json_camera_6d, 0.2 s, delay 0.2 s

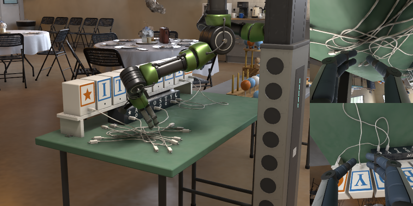R 232 -188 2185, -21 91 36, -53 20 -82, 22, tips 0 -20 146, 12 19 146, -12 19 147. L -17 75 1648, 40 78 48, -44 -30 85, 22, tips 0 20 146, 12 -19 147, -12 -19 146. Base. Camera 1328, -1 -97 -24
{"right": {"position": [0.232, -0.188, 2.185], "rotation": [0.820, 0.366, -0.440, -0.531, 0.199, -0.824], "gripper": 0.022, "thumb": [0.000, -0.020, 0.146], "index": [0.012, 0.019, 0.146], "middle": [-0.012, 0.019, 0.147]}, "left": {"position": [-0.017, 0.075, 1.648], "rotation": [-0.804, 0.549, -0.227, -0.442, -0.297, 0.847], "gripper": 0.022, "thumb": [0.000, 0.020, 0.146], "index": [0.012, -0.019, 0.147], "middle": [-0.012, -0.019, 0.146]}, "base": [0.000, 0.000, 0.000]}

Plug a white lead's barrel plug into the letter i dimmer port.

{"right": {"position": [0.232, -0.188, 2.185], "rotation": [0.820, 0.366, -0.440, -0.531, 0.198, -0.824], "gripper": 0.021, "thumb": [0.000, -0.020, 0.146], "index": [0.012, 0.019, 0.146], "middle": [-0.012, 0.019, 0.147]}, "left": {"position": [-0.005, 0.084, 1.616], "rotation": [-0.376, 0.711, -0.594, -0.914, -0.181, 0.362], "gripper": 0.022, "thumb": [0.000, 0.020, 0.146], "index": [0.012, -0.018, 0.146], "middle": [-0.012, -0.019, 0.147]}, "base": [0.000, 0.000, 0.000]}
